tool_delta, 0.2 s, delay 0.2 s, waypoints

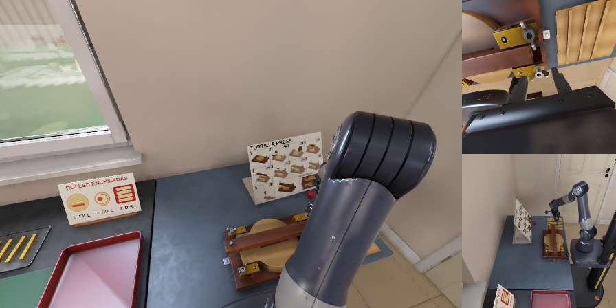R 324 609 357, 7 98 -20, 94 0 34, 52. Base. Camera 1566, 0 61 79, 100 0 0

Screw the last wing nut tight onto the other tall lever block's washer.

R498501487499502493500 B500500500
